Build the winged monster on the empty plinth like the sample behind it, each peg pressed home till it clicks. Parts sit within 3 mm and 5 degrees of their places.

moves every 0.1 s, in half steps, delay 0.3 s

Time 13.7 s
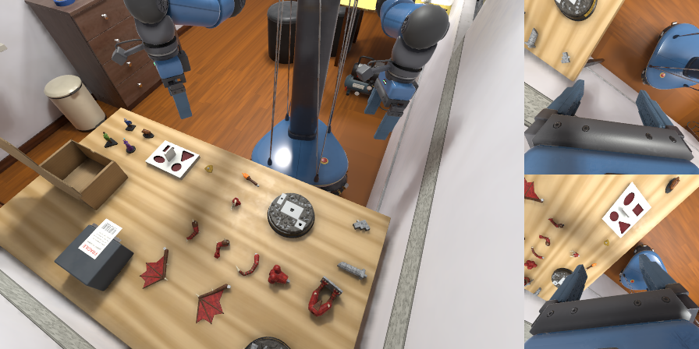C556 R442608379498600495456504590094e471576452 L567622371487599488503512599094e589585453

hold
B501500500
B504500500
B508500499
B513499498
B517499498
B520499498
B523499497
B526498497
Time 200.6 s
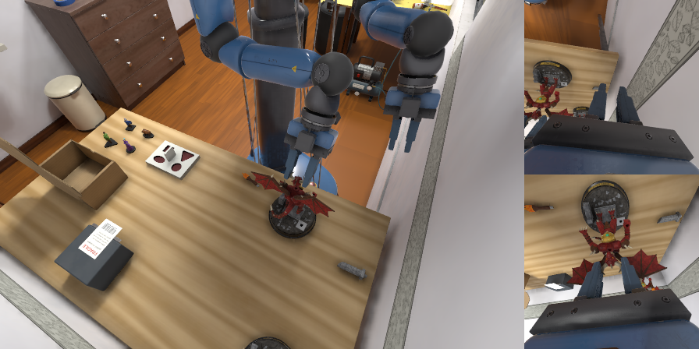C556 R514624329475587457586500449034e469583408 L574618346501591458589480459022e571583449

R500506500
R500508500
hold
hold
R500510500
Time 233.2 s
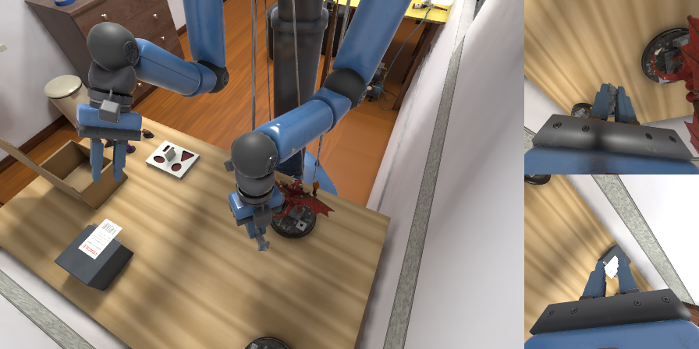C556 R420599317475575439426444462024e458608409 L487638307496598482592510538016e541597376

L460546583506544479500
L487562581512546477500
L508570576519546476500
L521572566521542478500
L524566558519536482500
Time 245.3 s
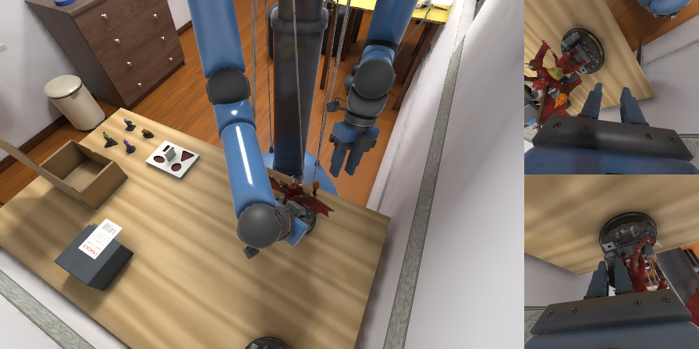C556 R517651318539582542426500568016e476591370 L544636342487593467594522526034e580606432

hold
hold
hold
R498506501500502500500
R498510501498502501500
R500510500498502501500
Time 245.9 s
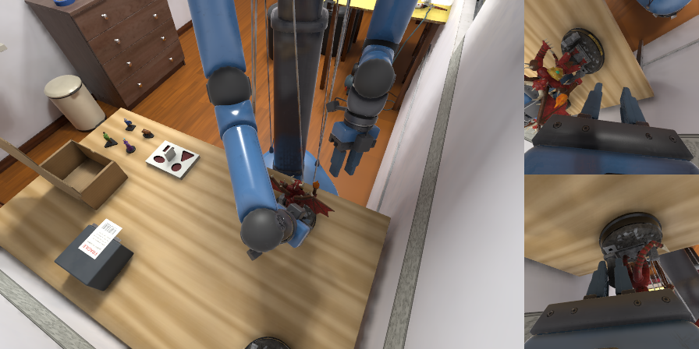C556 R518653318539582543426500568016e477590369 L544636342487593467594522526034e580606432

R500506500
R500508500
R500510500
hold
hold
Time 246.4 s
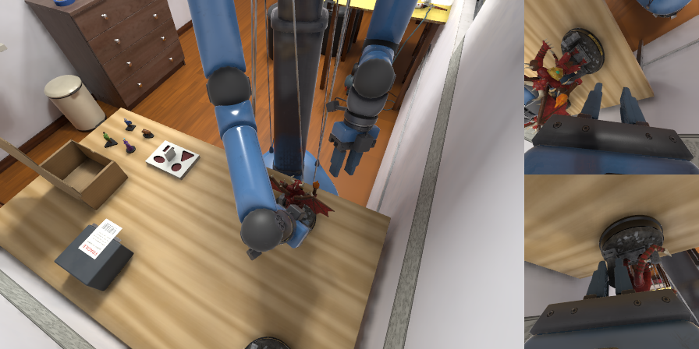C556 R518656318539582542427500569016e477590370 L543636342487593467594522526034e580606432

hold
R500504500
R500508500
R500512500498500501500
R500516500497500503500
R500520500
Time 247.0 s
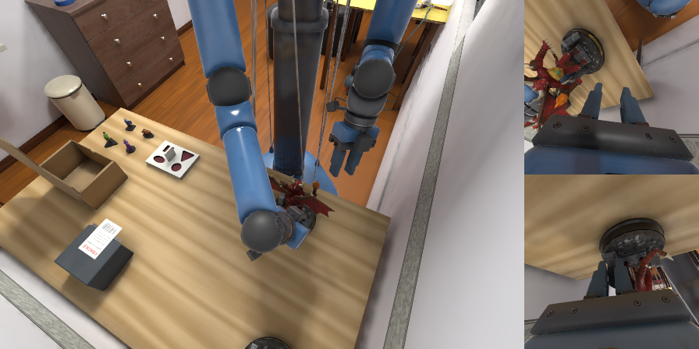C556 R518657318540582542427500569016e477590369 L543635342487593467594522526034e580606432

R499524498495500504500
hold
hold
hold
R500512500498500501500
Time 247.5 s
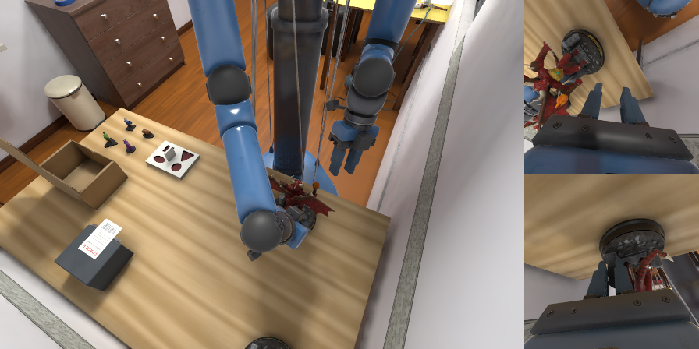C556 R518657318540582541427501568016e477589368 L543635343487593467594522526034e580606432

R500502500500500500510
R500500500500500500509
hold
R500500500
hold
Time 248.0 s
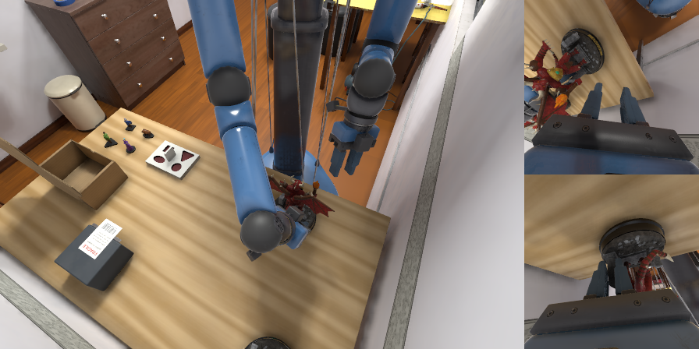C556 R518657318540582542427501569016e477590369 L544636342487593467594522526034e580606432

hold
R499498498
R494484492
R483470483498500501500
R470462473490502503500
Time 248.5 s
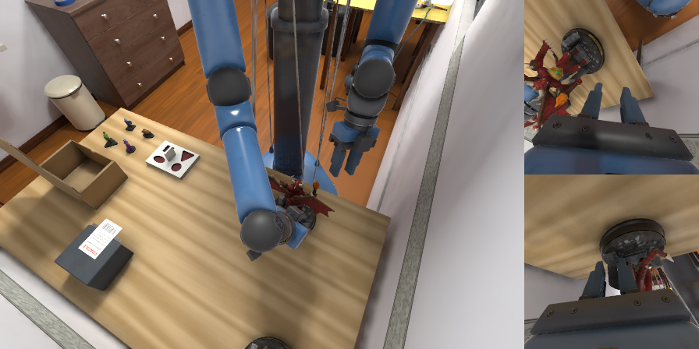C556 R518657318540582541427501568025e477590369 L544636342487593467594522526034e580606432

R459464466478502508500
R449470467465504514500
R443472469454508517500
R438464476450510518500
R436452485450512518500
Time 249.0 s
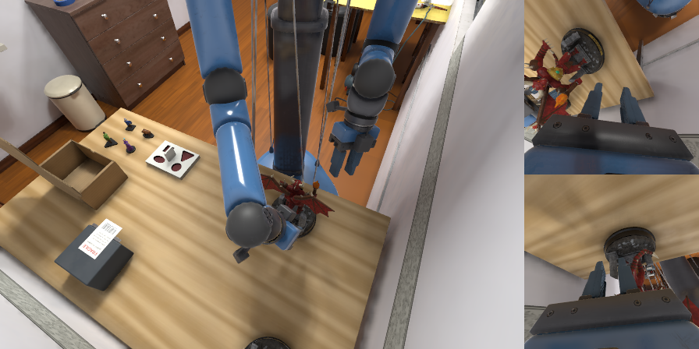C556 R509648310535590526428508569025e473594374 L543636342487594467594522526034e580606432

R435438494450512518500
R436430501453514518500
R440428508459514516500
R447430515465512514500
R457438517471510511500
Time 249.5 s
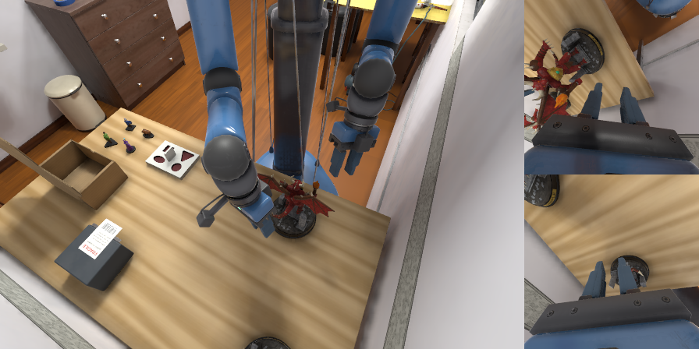C556 R493636307521596483433527569025e469603390 L543636342487593467594522526034e580606432

R466450515478508508500
R478466511485506504500
R486478509490504503500
R493490504 L500500500
hold
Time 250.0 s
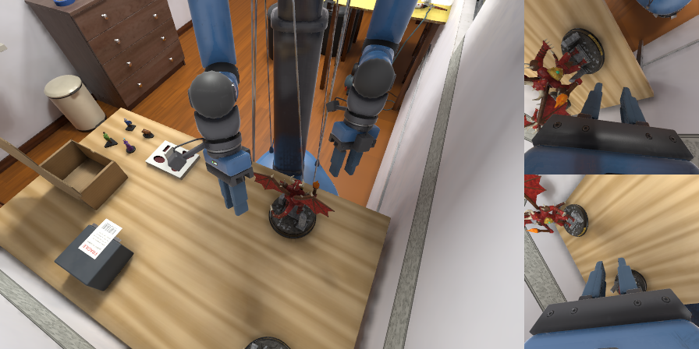C556 R481619311508589455436540566025e467607405 L543636342487593467594522526034e580606432

R500500500
hold
hold
hold
hold
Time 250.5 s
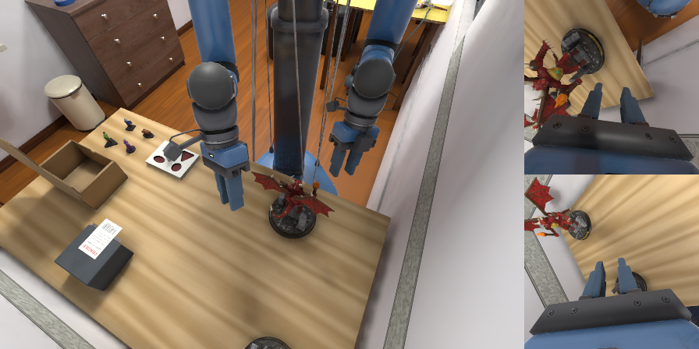C556 R479617312507587452436541565025e466608407 L543636342487593467594522526034e580606432

hold
hold
hold
hold
hold
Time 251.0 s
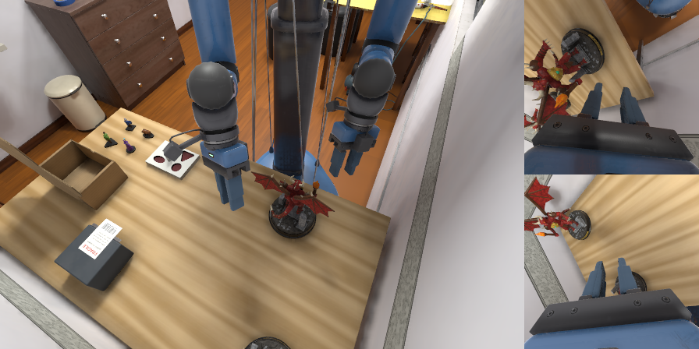C556 R479617312507587452436541565025e466608407 L543636342487593467594522526034e580606432

done
